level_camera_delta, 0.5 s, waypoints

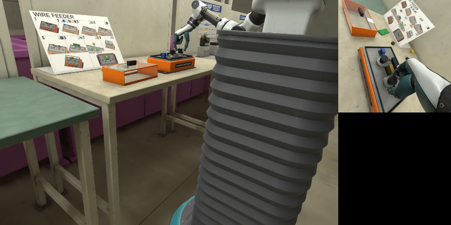R 74 121 1286, 1 100 1, -100 1 -6, 19, tips 16 23 124, 15 71 126, 7 43 73, -10 40 64, -21 39 57. Base. Camera 1089, 2 38 92, 100 -6 0

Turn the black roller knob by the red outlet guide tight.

R500498500499428501499t499501500i500500500m499500502r500500501l500500503 B500500500
